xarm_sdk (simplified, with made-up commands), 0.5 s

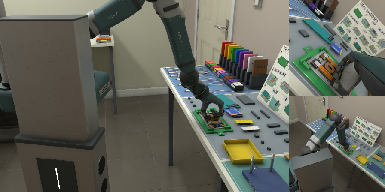R 269 -496 12, -2 -1 -100, 39 -92 0, 0, tips 18 35 106, 18 57 107, 6 44 74. Base. Camera -832 -452 573, 90 20 -38, 21 -98 -3
arm.set_servo_cartesian([268.9, -495.8, 11.9, 179.8, 1.0, 22.7])
arm.set_gripper_position(2)
arm.move_thumb(17.6, 35.3, 106.1)
arm.move_index(18.5, 57.4, 107.3)
arm.move_middle(6.4, 43.7, 73.9)
base.move(0.0, 0.0, 0.0)

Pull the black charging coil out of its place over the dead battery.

arm.set_servo_cartesian([283.4, -490.6, 10.9, 179.8, -0.2, 22.8])
arm.set_gripper_position(15)
arm.move_thumb(17.9, 35.1, 106.9)
arm.move_index(18.5, 59.4, 108.3)
arm.move_middle(6.3, 43.0, 73.6)
